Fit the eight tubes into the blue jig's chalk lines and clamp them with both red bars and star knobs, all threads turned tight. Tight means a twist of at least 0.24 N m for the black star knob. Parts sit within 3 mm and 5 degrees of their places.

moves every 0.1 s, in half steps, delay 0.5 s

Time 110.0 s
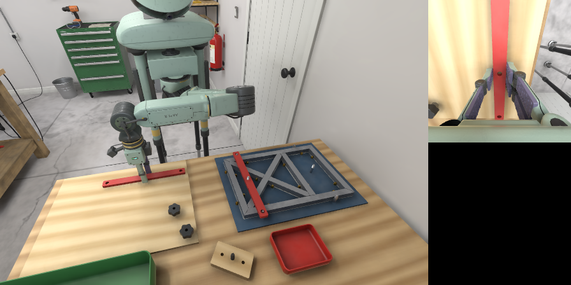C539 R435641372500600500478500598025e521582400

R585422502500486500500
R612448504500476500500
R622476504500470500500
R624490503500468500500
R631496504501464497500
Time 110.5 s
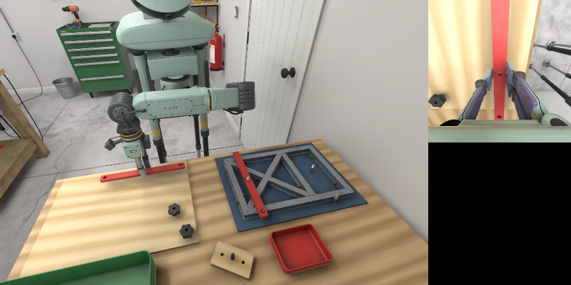C539 R437631372500600500478500597025e521578403

R629496505501460497500e537502602
R629498505502458499500e525486605
R625498505500458500500e517490596
R626498504499454498500
R626496504499454498500
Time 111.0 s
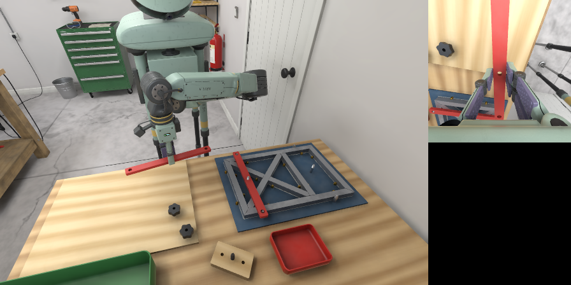C539 R464619373499600500458500591025e536579425

R626496504501454497500
R629498505502452499500
R629498505499452498500
R629496505499454498500
R626496504499456498500
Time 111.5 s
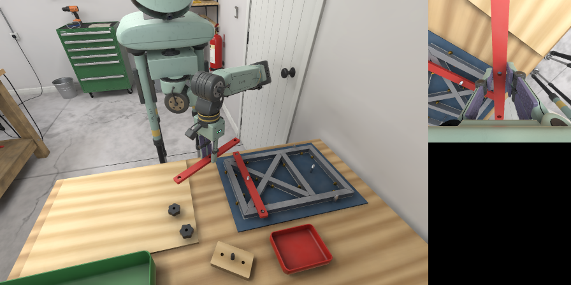C539 R498619375499600500427499568025e543579451

R628496503499456498500
R630498502499458498500
R628498503499462498500
R628500503501464497500
R623502502501468497500
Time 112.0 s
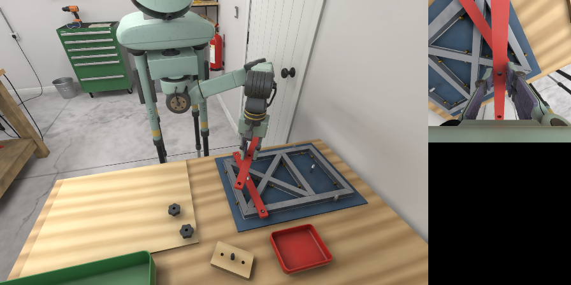C539 R532619376499600500405499531025e544580463

R617512501499474498500
R605522501499478498500
R572532501501486497500
R535534499
R511522498
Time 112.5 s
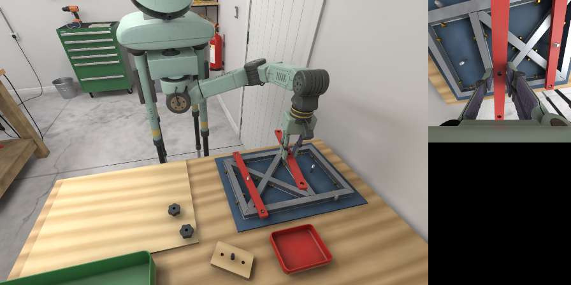C539 R566620378499600500400499495025e544581462

hold
hold
hold
R499496498
hold
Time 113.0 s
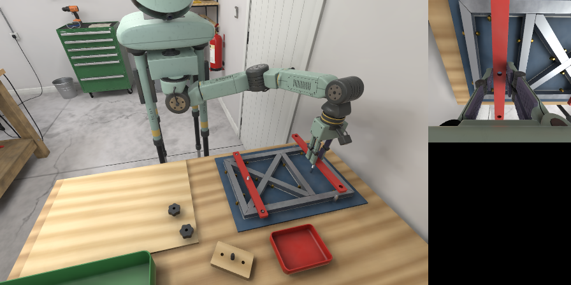C539 R588626378500600500402500478025e545585455

R499496498
R499494498
hold
hold
hold
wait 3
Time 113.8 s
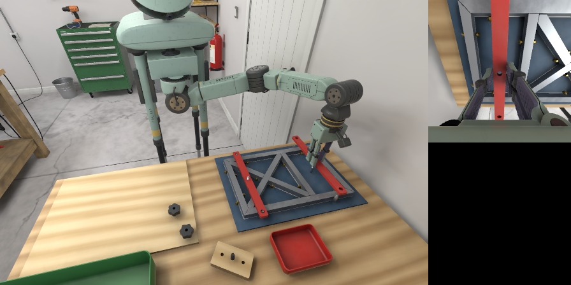C539 R588628378500600500402500479025e545585455

hold
hold
hold
R499496503
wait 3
R500508500
R500516500500498500500
R501520502
R501516502
R500514500
R500514500
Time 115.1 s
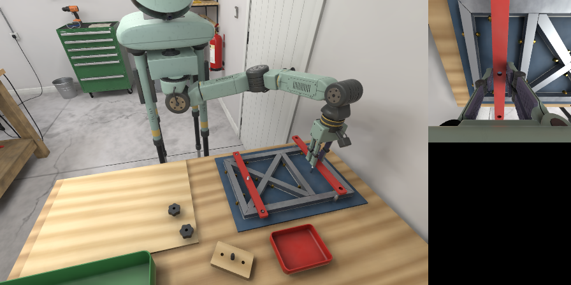C539 R588627378500600500402500479025e545585455

R498514501
R498512501
R500508500
R500504500
R500502500
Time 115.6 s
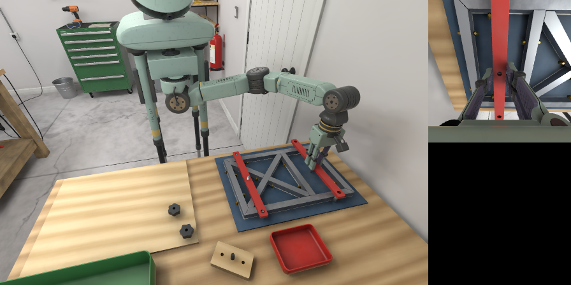C539 R589633378500600500402500478025e546588456

hold
hold
R500502500500500500510
R500502500500500500508
hold
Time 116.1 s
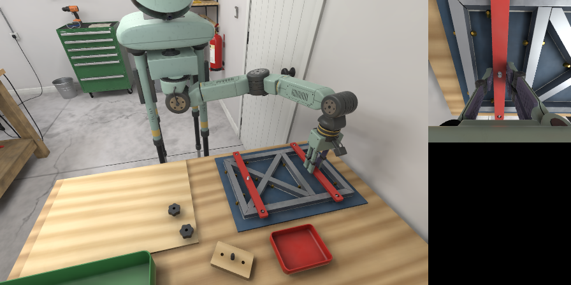C539 R589636378500600500402500478025e546590457

hold
hold
hold
R500474500
R494446499500500500513
R473426491500498500500
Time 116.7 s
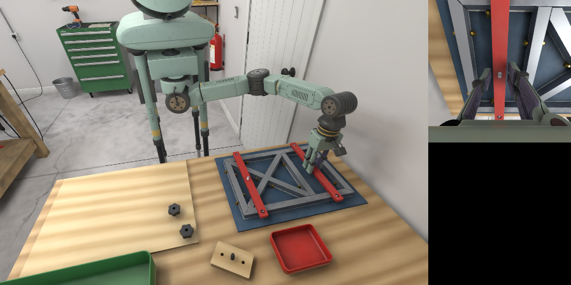C539 R589637378500600500402500478033e546590457

R445424481500494500500
R414440470500490500500
R391464464500484500500
R381486460500480500500
R381496460501478502500
R377500458499476503500
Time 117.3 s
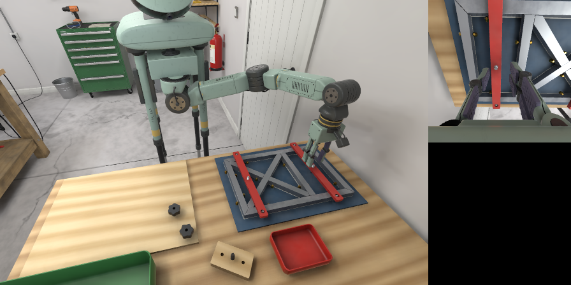C539 R585625377500600500403500477044e545585456

R380500458499474503500
R380500458498472501500
R383500459500472500500
R381500460501470502500
R380500458499470503500
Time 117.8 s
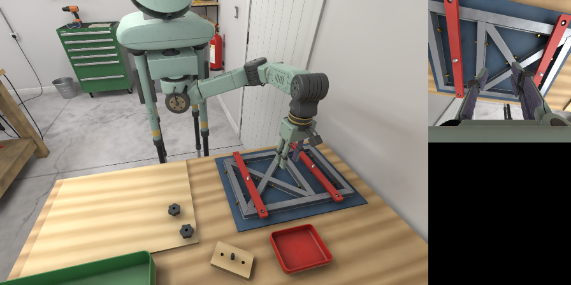C539 R556618367501600500408501461046e543578455

R380500458499470503500e484494439
R380500458499472503500e487512428
R380502458500474500500e478504426
R383502459500474500500e468496425
R379500459498476501500e466508417
